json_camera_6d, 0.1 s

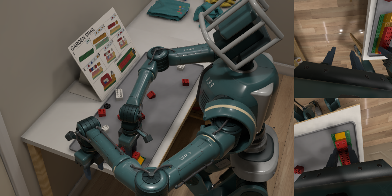R -61 213 1491, 1 76 66, -43 59 -68, 30. L -181 252 1311, 0 76 65, 66 -48 57, 46. Base. Camera 1188, -1 -76 -65
{"right": {"position": [-0.061, 0.213, 1.491], "rotation": [0.904, 0.276, -0.326, -0.427, 0.595, -0.681], "gripper": 0.030}, "left": {"position": [-0.181, 0.252, 1.311], "rotation": [-0.750, -0.428, 0.504, 0.661, -0.483, 0.574], "gripper": 0.046}, "base": [0.000, 0.000, 0.000]}

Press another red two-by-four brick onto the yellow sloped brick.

{"right": {"position": [-0.062, 0.224, 1.502], "rotation": [0.904, 0.276, -0.326, -0.427, 0.597, -0.679], "gripper": 0.019}, "left": {"position": [-0.183, 0.253, 1.312], "rotation": [-0.750, -0.427, 0.505, 0.661, -0.485, 0.572], "gripper": 0.046}, "base": [0.000, 0.000, 0.000]}
